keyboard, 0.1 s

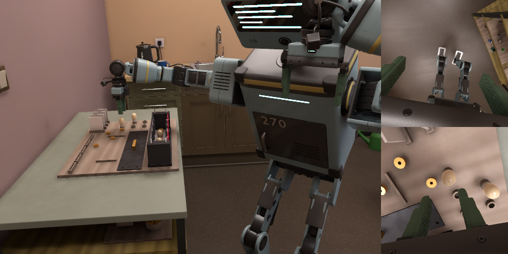R -348 436 1460, 1 100 -1, 10 1 100, 40. L 276 192 710, 0 100 0, -78 0 63, 110. Base. Camera 546, -1 34 94, 100 3 0

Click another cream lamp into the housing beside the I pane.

R> a2 f5 w3
